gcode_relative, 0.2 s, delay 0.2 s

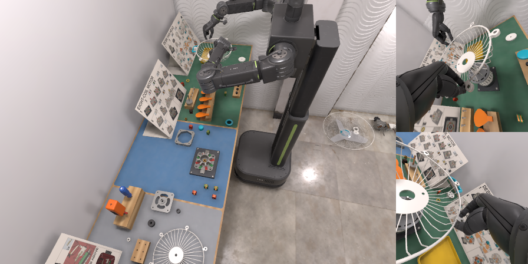R 517 -341 252, 5 2 -100, 86 51 6, 2, tips 14 29 104, 14 48 105, 6 38 53, -8 36 47, -18 35 43. L 412 -128 243, 6 1 -100, -55 84 -2, 0, tips 8 -39 104, 15 -41 105, 5 -38 53, -9 -36 47, -18 -35 43. Base. Camera 158 982 1127, 22 -53 -82, -96 -25 -9

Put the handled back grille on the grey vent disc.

T1 G91 G1 X0.7 Y-0.5 Z-15.8 A-0.2 B-0.2 C0.0 S0.0
T2 G91 G1 X0.6 Y0.5 Z-16.4
